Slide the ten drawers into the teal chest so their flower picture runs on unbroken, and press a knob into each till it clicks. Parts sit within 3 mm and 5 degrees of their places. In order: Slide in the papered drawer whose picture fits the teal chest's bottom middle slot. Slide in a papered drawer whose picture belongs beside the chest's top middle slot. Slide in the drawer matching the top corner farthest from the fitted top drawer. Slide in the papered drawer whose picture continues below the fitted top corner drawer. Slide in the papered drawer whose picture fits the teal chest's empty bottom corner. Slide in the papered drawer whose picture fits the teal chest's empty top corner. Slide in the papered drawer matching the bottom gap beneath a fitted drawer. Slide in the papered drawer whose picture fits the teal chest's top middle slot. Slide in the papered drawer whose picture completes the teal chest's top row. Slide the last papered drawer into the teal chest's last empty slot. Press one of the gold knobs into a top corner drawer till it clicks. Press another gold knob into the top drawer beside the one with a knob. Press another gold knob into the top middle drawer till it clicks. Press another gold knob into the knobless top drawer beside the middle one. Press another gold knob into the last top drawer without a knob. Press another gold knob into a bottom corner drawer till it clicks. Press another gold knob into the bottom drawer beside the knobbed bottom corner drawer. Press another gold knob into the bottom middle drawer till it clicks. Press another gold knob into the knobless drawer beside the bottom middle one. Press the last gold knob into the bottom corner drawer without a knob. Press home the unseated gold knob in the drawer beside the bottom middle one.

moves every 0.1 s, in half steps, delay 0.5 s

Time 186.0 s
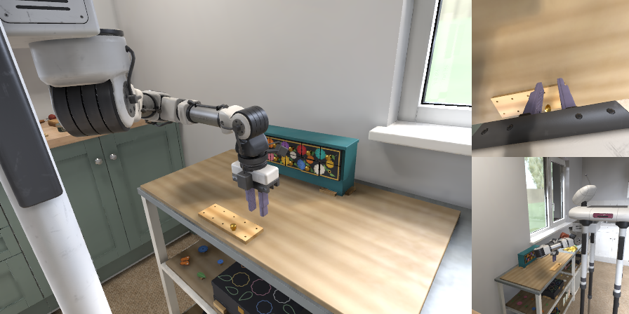C522 R504596391498600498571500430028e437534450

hold
hold
R500512500
R500522502
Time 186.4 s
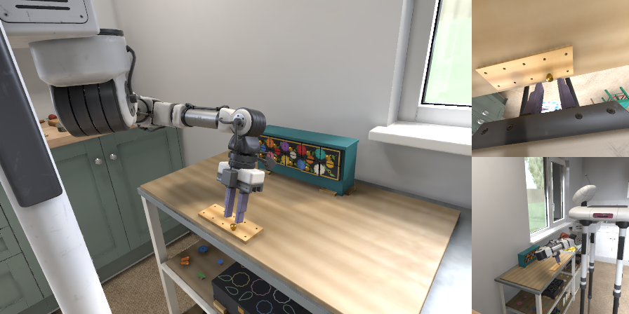C522 R491595385477594475571499430028e430537448

R502524502
R502520500
R500514500
R500506500502500500472
hold
